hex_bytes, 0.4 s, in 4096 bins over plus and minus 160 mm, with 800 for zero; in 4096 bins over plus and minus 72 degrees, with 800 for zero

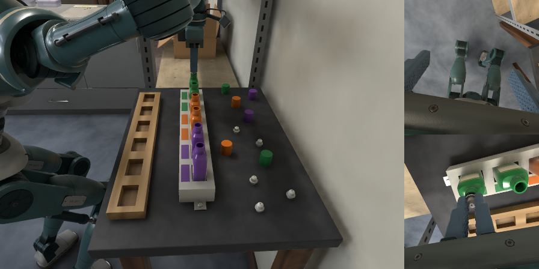R -17 284 708, 0 100 0, 5 0 -100, 11. L -421 101 1006, 0 100 0, 83 0 -56, 110. Base. Camera 420, 2 60 80, 100 -3 0

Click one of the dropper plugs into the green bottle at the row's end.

8047FE8EE800800800F05800800800800800800000800800800
